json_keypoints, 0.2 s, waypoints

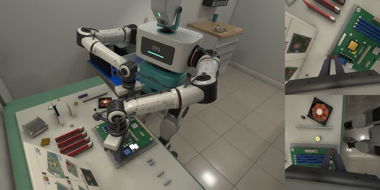R 351 -2 61, 0 0 -100, -93 37 0, 16. L 577 152 60, 0 1 -100, -93 -38 0, 16. Base. Camera 844 436 703, -63 -45 -63, -62 78 7
{"right": {"points": [351.0, -2.9, 180.9, 367.3, -9.0, 60.8, 333.9, 4.1, 61.0]}, "left": {"points": [577.4, 150.7, 179.9, 560.5, 145.5, 59.8, 593.8, 159.1, 60.0]}, "base": [0.0, 0.0, 0.000]}

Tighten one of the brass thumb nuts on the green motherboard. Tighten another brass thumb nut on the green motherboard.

{"right": {"points": [350.8, -3.0, 180.9, 359.7, -13.1, 60.8, 341.7, 8.2, 61.0]}, "left": {"points": [577.5, 151.7, 179.9, 563.4, 153.9, 60.0, 591.2, 150.9, 59.9]}}
